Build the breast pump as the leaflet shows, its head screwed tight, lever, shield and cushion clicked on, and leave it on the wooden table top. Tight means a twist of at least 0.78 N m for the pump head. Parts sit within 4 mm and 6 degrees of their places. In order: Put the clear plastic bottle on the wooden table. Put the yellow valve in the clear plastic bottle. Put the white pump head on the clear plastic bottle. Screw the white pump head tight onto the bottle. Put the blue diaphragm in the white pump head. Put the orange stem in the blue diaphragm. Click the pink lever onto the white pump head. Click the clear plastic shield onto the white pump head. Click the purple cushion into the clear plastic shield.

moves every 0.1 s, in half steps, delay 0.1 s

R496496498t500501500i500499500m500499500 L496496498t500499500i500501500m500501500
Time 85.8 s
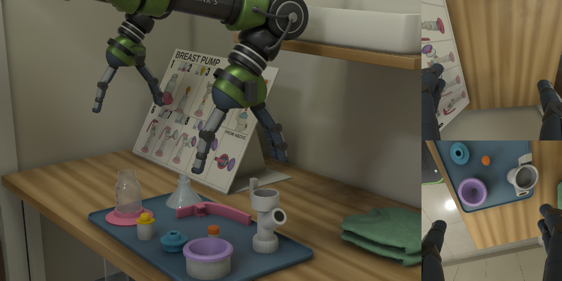C515 R511581523500600500590500543126t500425646i512574647m488574647e452495500 L453583642500600500410500457126t500575645i512426647m488426647e398496609

R498496502504492498500t500509500i500491500m500491500 L498502496496496494500t500491500i500509500m500509500
R502498506510480495500t500512500i500488500m500488500 L501508490489488485500t500488500i500512500m500512500
R503498510517464489500t500511500i500489500m500489500 L503520484482478473500t500489500i500511500m500511500
R503498516523450486500t500510499i500490499m500490499 L507528478473470462500t500489500i500511500m500511500
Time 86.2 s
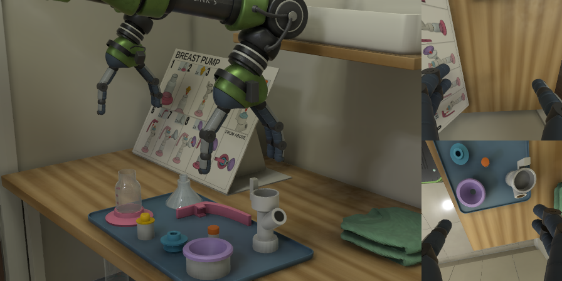C515 R512581524501600503587497549111t500435646i512563647m488563647e451495500 L453584642504600497411502454112t500565646i512436647m488436647e397497609

R501496520527438484500t500511500i500489500m500489500 L504534470467464454500t500489500i500511500m500511500
R498496524527432484500t500511500i500489500m500489500 L498530464463462449500t500489500i500511500m500511500
R484498527521428483500t500512500i500488500m500488500 L485524453464460447500t500489500i500511500m500511500
R466498528513426485500t500511500i500489500m500489500 L474514442464458447500t500489500i500511500m500511500
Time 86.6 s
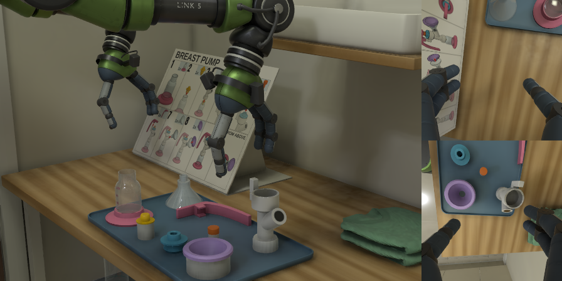C515 R513580528506598520565481574086t500448646i512551647m488551647e443504497 L455590637532593482425513435086t500552646i512449647m488449647e386507609

R440498530503424486500t500511500i500489500m500489500 L462508433464456447500t500489500i500511500m500511500
R416496530493424487500t500511500i500488500m500488500 L455504425465456450500t500490499
R398496527487424487500t500512500i500488500m500488500 L451502422469454450500t500498500i500503500m500503500
R386494524483424487500t500504499i500497499m500497499 L447504418473450450500t500490499i500508499m500508499
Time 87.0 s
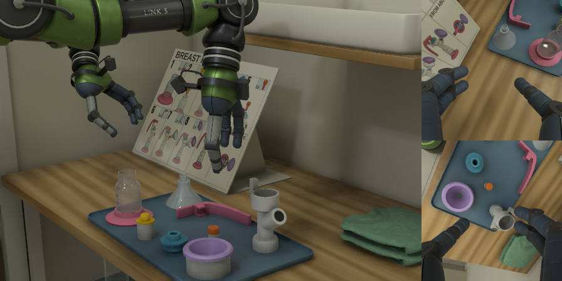C515 R503580534504597523525477594059t500461646i512537647m488537647e431514497 L450591626562575477449517416063t500540645i512460647m488460647e365521599

R380492522485424487500t500517496i500487498m500487498 L446504416475446450500t500501500i500501500m500501500
R374490519487424487500t500503500i500498500m500498500 L442504414475446452500t500501500
R371488515489424489500t500516497i500487498m500487498 L440502414475444454500
R369486513489424489500t500496502i500501501m500501501 L440502416477444458500
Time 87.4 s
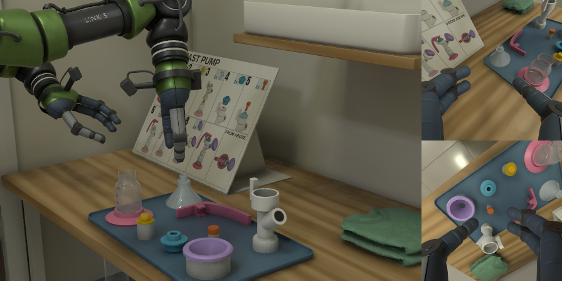C515 R483579537503599516480485597039t500472644i512529646m488529646e412523493 L442591612585552491481513403060t500539645i512462647m488462647e343530579

R367482511487424491500t500496501 L443502424478448464500
R367480511487426491500 L452502437482458471500
R377480510486434493500 L465502457487470479500
R397482509488444493500
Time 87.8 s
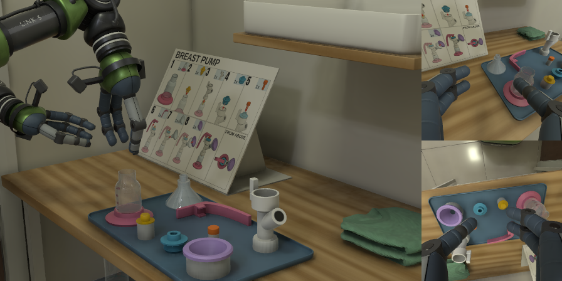C515 R461576539503600509440494580041t500470645i512529647m488529647e394529484 L433591600593534511511502401061t500540646i512462647m488462647e325529562

R429488505492462495500 L493500491
hold
R486498501
hold
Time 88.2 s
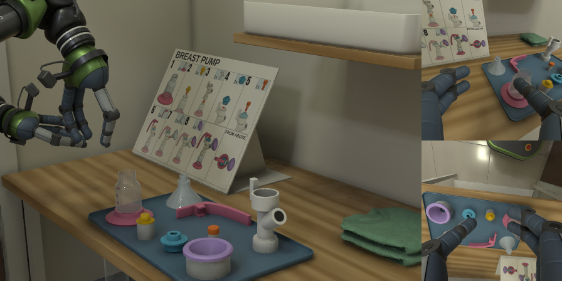C515 R449574540504600506424500565042t500470645i512529647m488529647e387530477 L432591599594531515516500401061t500540646i512462647m488462647e321528560

R498498498
hold
R498498498500500500500
hold
L496498498
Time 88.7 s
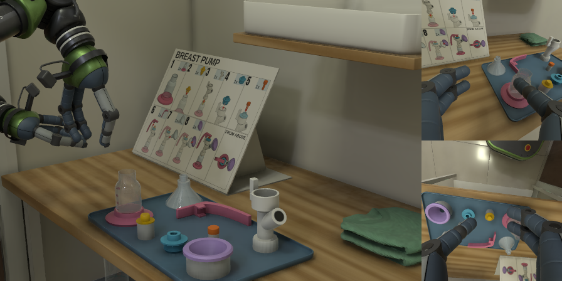C515 R449574540504600506424499565042t500470645i512529647m488529647e386530477 L432591599594531515516500401061t500540646i512462647m488462647e321528560

R496498498
R496498498
hold
hold
B500499501
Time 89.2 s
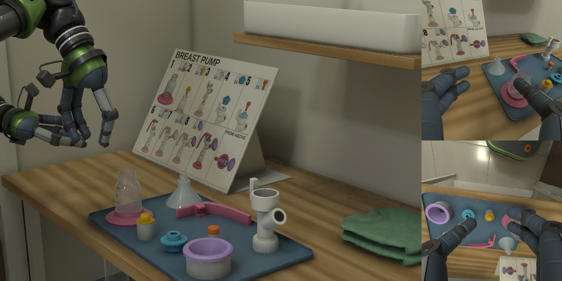C515 R449574540504600506424499565042t500470645i512529647m488529647e386530477 L432591599594531515516500401061t500540646i512462647m488462647e321528559

B503493509
B508482524
B513469540
B518458554
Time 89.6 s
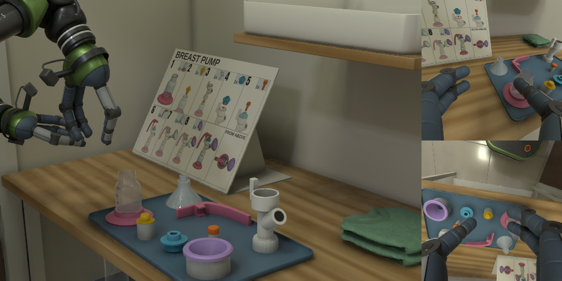C515 R450574542504600505421500562042t500470645i512529647m488529647e390530476 L430591600593531519520500402061t500540646i512462647m488462647e322528557

B522450564
B525445571
B526444574
B525446573
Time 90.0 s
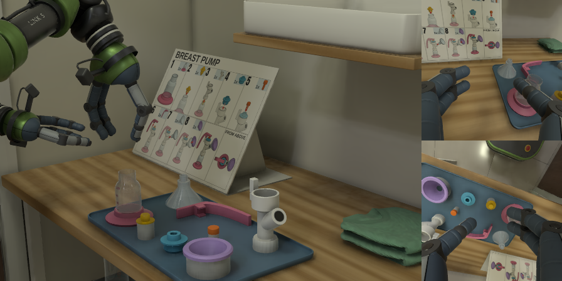C515 R462574546502600507411499546042t500470645i512529647m488529647e412530472 L432591599588531536538500408061t500540646i512462647m488462647e332528539

B523450567
B520456558
B516465546
B510476532
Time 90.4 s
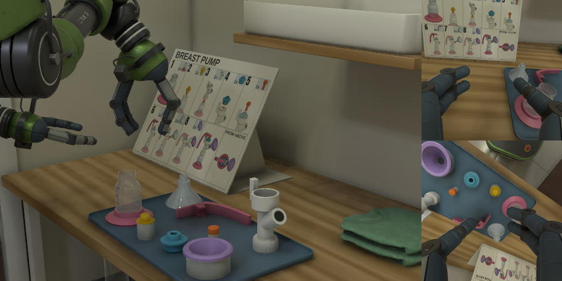C515 R472574555501600507404499529042t500470645i512529647m488529647e438530472 L432591602579531552555500416061t500540646i512462647m488462647e346528522

B504489515
hold
hold
hold
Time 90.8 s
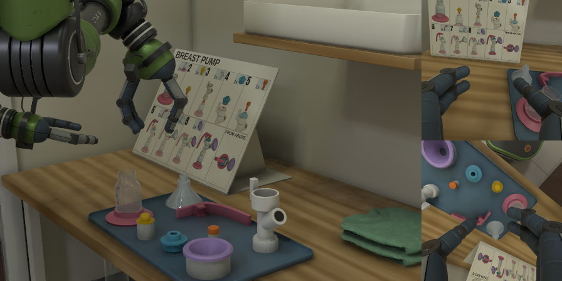C515 R473574557501600507403499525042t500470645i512529647m488529647e445530473 L432591602577531555558500419061t500540646i512462647m488462647e350528518

hold
hold
hold
hold
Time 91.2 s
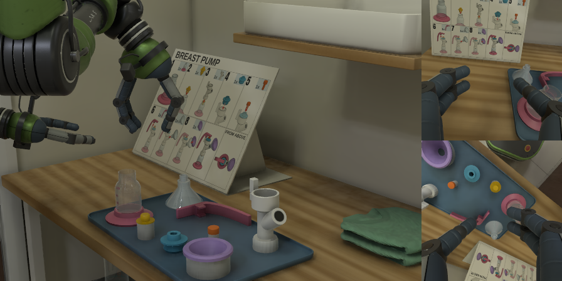C515 R473574557501600507403499525042t500470645i512529647m488529647e445530473 L431591602577531555558500419061t500540646i512462647m488462647e350528518

hold
hold
hold
hold
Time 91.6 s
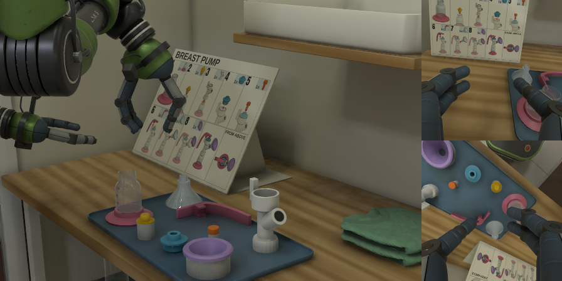C515 R473574557501600507403499525042t500470645i512529647m488529647e445530473 L432591602577531555558500419061t500540646i512462647m488462647e350528518

hold
R500502498 L500502498
R500512498e500514500 L500512498e500514500
R498530498e500532500 L498530498e500532500
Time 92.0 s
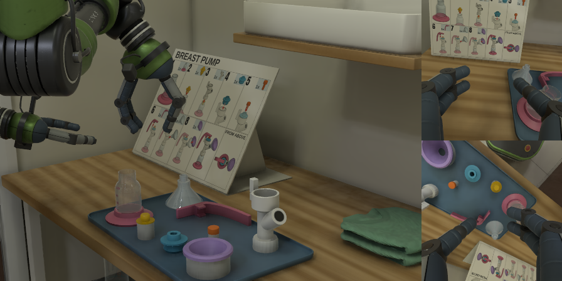C515 R473574557501600507403499525042t500470645i512529647m488529647e445530473 L432591602577531555558500419061t500540646i512462647m488462647e350528518

R498550498e500548500 L498548498e500548500
R498562498e500554498 L498560498e502556504
R500562498e500554498 L500562498e502556504
R500558498e500554498 L500560498e502554504
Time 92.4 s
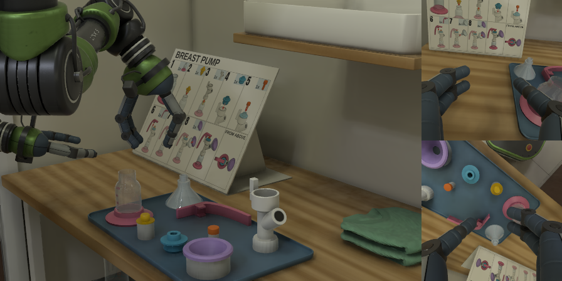C515 R473583557501600507403499525042t500470645i512529647m488529647e445536473 L431600602577531555558500419061t500540646i512462647m488462647e350534518

R500552498e500554500 L500552498e500554500
R498540496e500554502 L500538498e496552494
L498520498
L498508498
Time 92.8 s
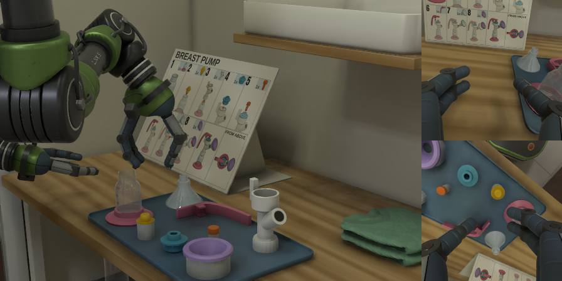C515 R473591557501600507403499525042t500470645i512529647m488529647e445545473 L432608602577531555558500419061t500540646i512462647m488462647e350544519

hold
hold
hold
R500500500
hold
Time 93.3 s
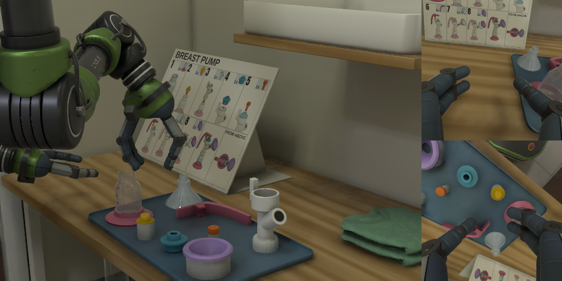C515 R473592557501600507403499525042t500470645i512529647m488529647e445548473 L431609602577531555558500419061t500540646i512462647m488462647e350546518

R493500510500490500500
R482502527498476500500
R467504550496458500500
R455506571494442500500
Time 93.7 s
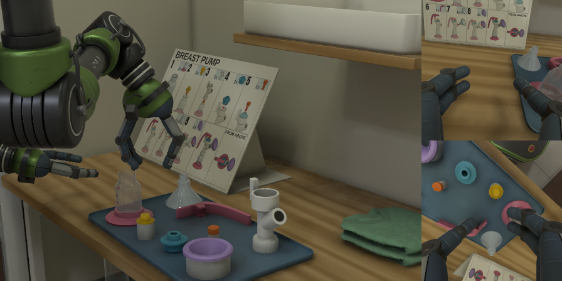C515 R471592560500600506401499517042t500470645i512529647m488529647e445547474 L431609602577531555558500419061t500540646i512462647m488462647e350546518

R446506585494432500500
R444506590494426500500
R446504583496432498500
R455504569496442498500
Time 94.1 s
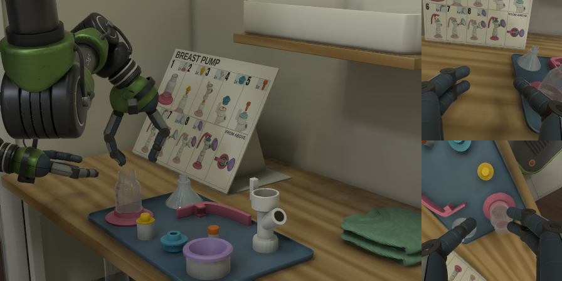C515 R463593574499600502402500478042t500470645i512529647m488529647e445547482 L431609602577531555558500419061t500540646i512462647m488462647e350546518

R467502546498460498500
hold
L500498498
hold
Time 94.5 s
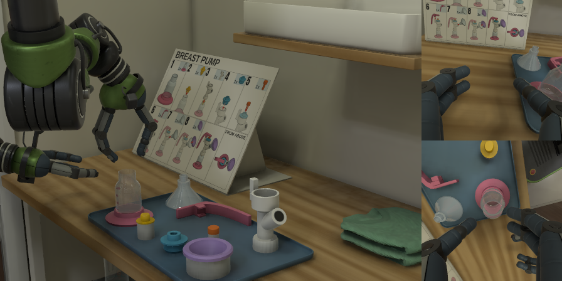C515 R458594582500600500410500457042t500470645i512529647m488529647e444545488 L431609602577531555558500419061t500540646i512462647m488462647e350546518

R500500498
hold
R500502498
R500514496
R500530494
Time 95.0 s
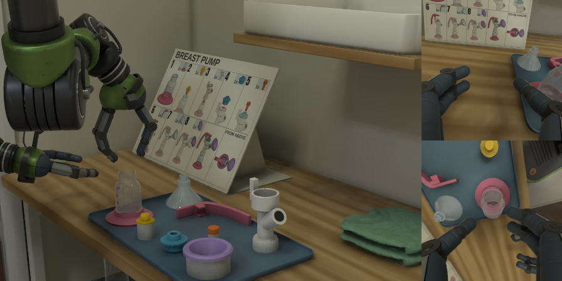C515 R458594582500600500410500457042t500470645i512529647m488529647e444545488 L431609602577531555558500419061t500540646i512462647m488462647e350546518

R500544494
R500550494
R500546496500500502500
R498538496
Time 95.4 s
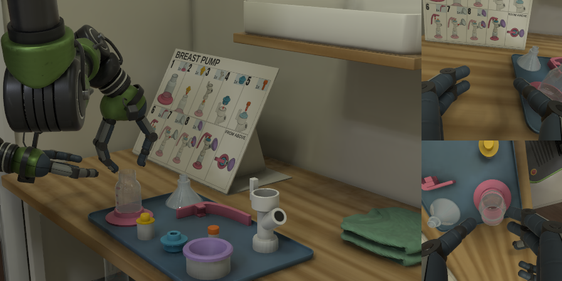C515 R458600581500600500410500457042t500470645i512529647m488529647e444546487 L431609602577531555558500419061t500540646i512462647m488462647e350546518

R498522498
hold
hold
Rt500505500i500495500m500495500
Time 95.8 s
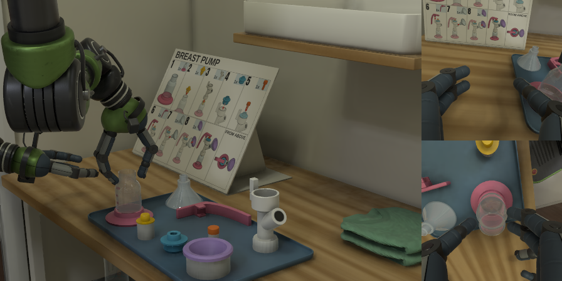C515 R458605581499600500410499457042t500470645i512529647m488529647e444546487 L431609602577531555558500419061t500540646i512462647m488462647e350546518

hold
Ri500495500m500495500
Rt500505500i500495500m500495500
Ri500495500m500495500
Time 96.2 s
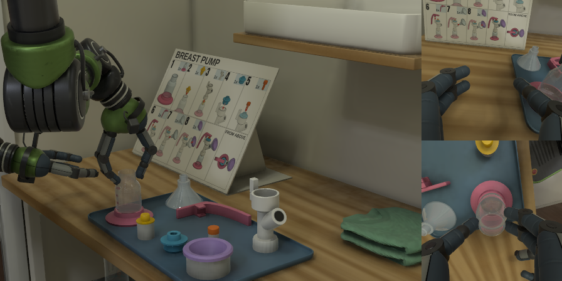C515 R458605581499600500410499457033t500474645i512525647m488525647e444546487 L431609602577531555558500419061t500540646i512462647m488462647e350546518

Rt500505500i500495500m500495500
Rt500501500i500499500m500499500
Rt500509497i500493498m500494498
Rt500516493i500487495m500487495
Rt500522491i500483494m500483494
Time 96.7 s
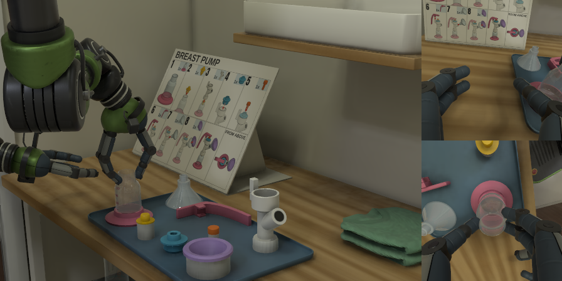C515 R458605581499600500410499457028t500477646i512522647m488521647e444546487 L431609602577531555558500419061t500540646i512462647m488462647e350546518

Rt500520492i500483494
hold
Ri500483494
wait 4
R502498498
hold
hold
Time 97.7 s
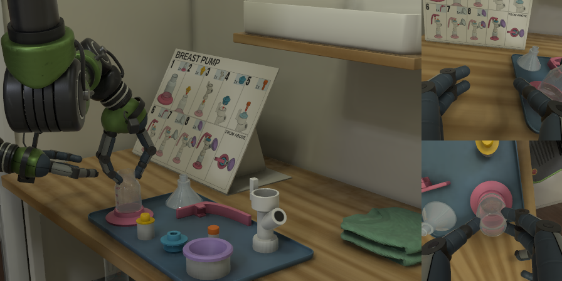C515 R458605581499600500410499457025t500479644i512521647m488521646e444546487 L431609602577531555558500419061t500540646i512462647m488462647e350546518

hold
R500484498
R500468500
R500452502500498500500
R499448508500494500500
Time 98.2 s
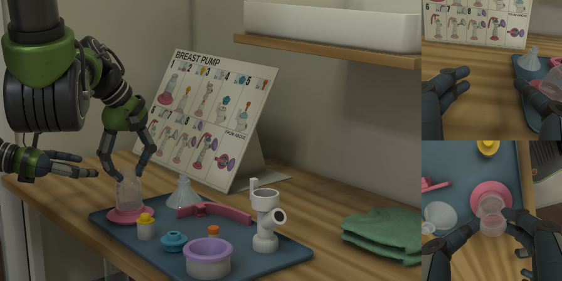C515 R458603581499600500410499457025t500479644i512521647m488521646e444546487 L431609602577531555558500419061t500540646i512462647m488462647e350546518

R497458540500478500500
R495476574498462500500
R489490603498444500500
R482498613498434500500
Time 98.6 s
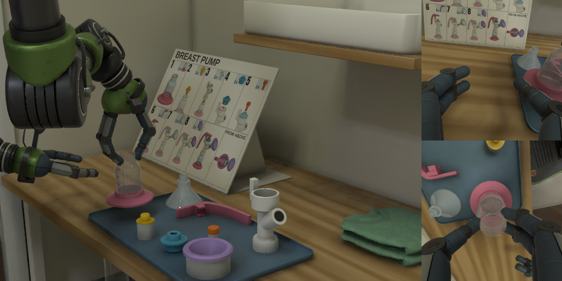C515 R458596587499600500414499448025t500479644i512521647m488521646e444545492 L431609602577531555558500419061t500540646i512462647m488462647e350546518

R469500608500428500500 L506504500500502498500
R457502599502428500500 L512508501
R450520579504440500500 L523510510
R456540559504456500500 L529506518500500500500
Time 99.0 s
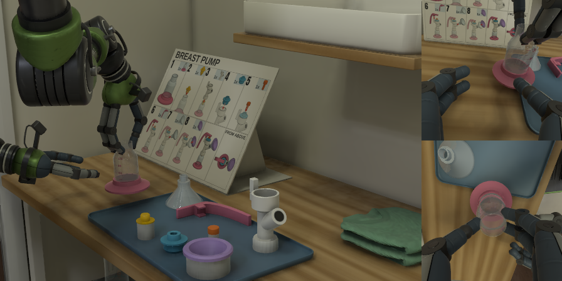C515 R453597605500600498441498419025t500479644i512521647m488521646e444540506 L432610602578531555558500418061t500540646i512462647m488462647e350546519

R470554532504474500500 L525504518
R483552515 L513502509500498502500
R494534502
R498516498
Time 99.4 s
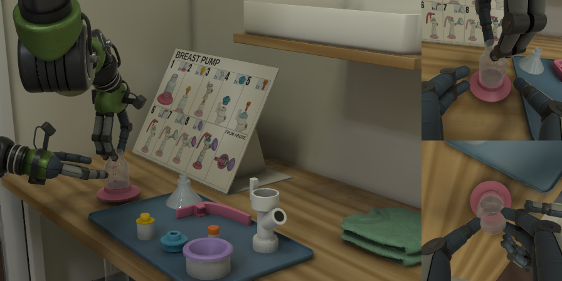C515 R447604613500600499458499409024t500479644i512521647m488520646e443536512 L436611605578531555558499418061t500540646i512462647m488462647e351547523

hold
hold
hold
hold
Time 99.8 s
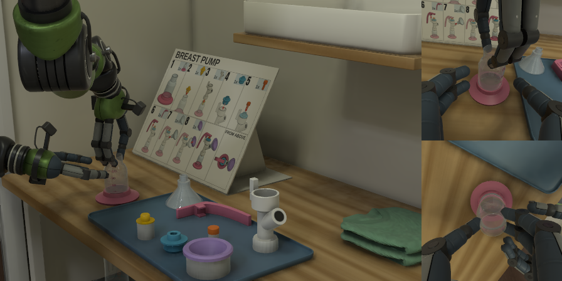C515 R447606613500600500459500409024t500479644i512521647m488520646e443536512 L436611605577531555558500419061t500540646i512462647m488462647e351547523

L500498498
Rt500509497i500491497m500491497
Rt500501500i500499500m500499500
Rt500499500i500501500m500502500
Rt500498500i500503500m500503500
Rt500497500i500503500m500503500
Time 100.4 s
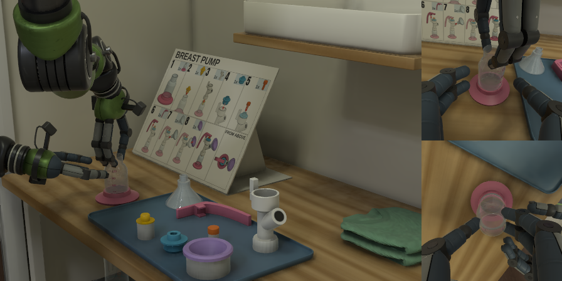C515 R447606613500600500458500409027t500477645i512522647m488522647e443536512 L436611605577531555558500419061t500540646i512462647m488462647e351547523

hold
Ri500503500m500502500
Rm500502500
R500482496 L506502502
R502452494t500499501 L517508511
R512438471500512502500 L531516520
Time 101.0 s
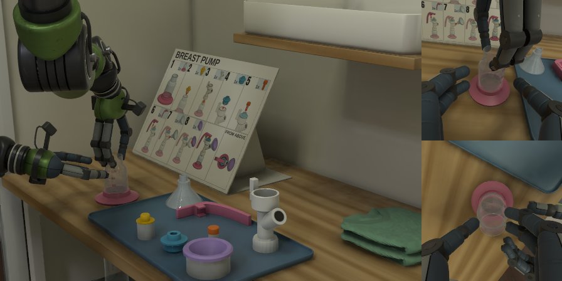C515 R447606613500600500459500409034t500474645i512526647m488525647e443536512 L436611605577531555558500419061t500540646i512462647m488462647e351547523

R529448428498530502500 L544524529502502500500
R544478385498550502500 L546524531
R552504357498560502500 L542522527
R557520348498566502500t500506500i500495500m500495500 L529514518500500500500t500495500i500505500m500505500
